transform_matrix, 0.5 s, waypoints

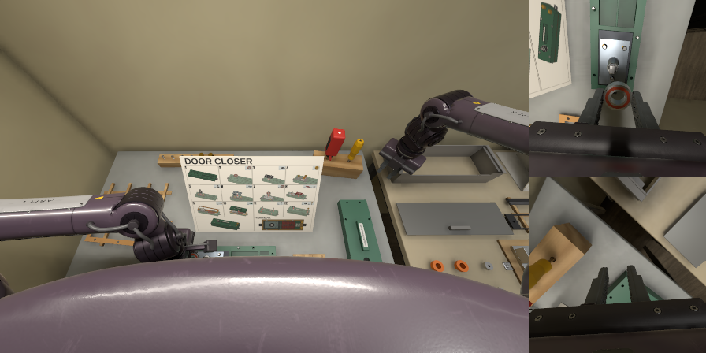R 497 -418 143, 0 0 -100, -71 -71 0, 26. L 213 206 141, 0 0 -100, -100 0 0, 39. Base. Head 0 60. Camera 123 -1 768, 50 0 -87, 0 -100 0
right matrix: 0.708 -0.706 0.004 0.497 -0.706 -0.708 0.003 -0.418 0.000 -0.005 -1.000 0.143; gripper: 0.026
left matrix: -0.003 -1.000 0.001 0.213 -1.000 0.003 0.000 0.206 0.000 -0.001 -1.000 0.141; gripper: 0.039
base: 0.000 0.000 0.000
head: 0.000 1.049

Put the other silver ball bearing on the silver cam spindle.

right matrix: 0.708 -0.707 0.004 0.496 -0.707 -0.708 0.005 -0.418 -0.001 -0.006 -1.000 0.143
left matrix: 0.002 -1.000 -0.002 0.223 -1.000 -0.002 0.002 0.179 -0.002 0.002 -1.000 0.120; gripper: 0.029
head: 0.000 1.047
